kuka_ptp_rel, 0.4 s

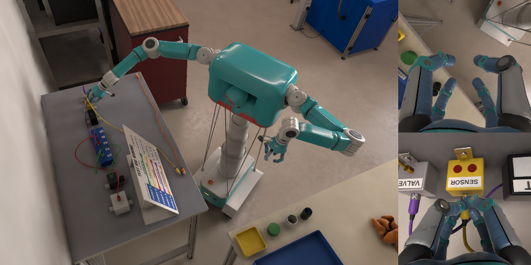R joints 42 82 -64 61 64 -33 6, 507 -766 76, 50 -47 -73, 86 22 45, 3, tips 0 -1 120, 6 0 123, 0 16 122, -14 0 122. L joints 61 84 -34 128 -72 96 -45, 342 309 271, 7 -11 -99, -29 -95 9, 39, tips 0 26 123, 26 0 123, 0 -26 123, -26 0 123. Torso joints 490. Base. Camera 1212 445 1419, -53 -32 -78, -58 81 6

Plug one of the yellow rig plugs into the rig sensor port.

R: PTP_REL {A1 0.07, A2 0.44, A3 0.12, A4 0.75, A5 -0.29, A6 -0.38, A7 0.44}
R: GRIP(0.0)
L: PTP_REL {A1 -0.08, A2 0.13, A3 0.07, A4 0.04, A5 0.06, A6 -0.06, A7 -0.07}
L: GRIP(39.1)
